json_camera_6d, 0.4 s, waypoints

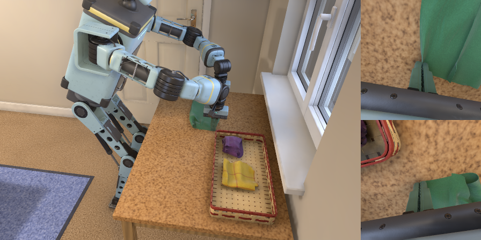R 161 38 1355, -5 81 58, -99 -13 10, 2. L 209 -110 1571, -5 82 57, -99 -13 9, 2. Base. Camera 1561, 2 -82 -57
{"right": {"position": [0.161, 0.038, 1.355], "rotation": [-0.157, 0.565, -0.810, -0.986, -0.130, 0.101], "gripper": 0.002}, "left": {"position": [0.209, -0.110, 1.571], "rotation": [-0.147, 0.556, -0.818, -0.988, -0.125, 0.092], "gripper": 0.002}, "base": [0.000, 0.000, 0.000]}

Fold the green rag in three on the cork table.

{"right": {"position": [0.139, 0.014, 1.341], "rotation": [-0.160, 0.561, -0.812, -0.987, -0.070, 0.146], "gripper": 0.002}, "left": {"position": [0.184, -0.137, 1.557], "rotation": [-0.155, 0.557, -0.816, -0.988, -0.071, 0.139], "gripper": 0.001}, "base": [0.000, 0.000, 0.000]}
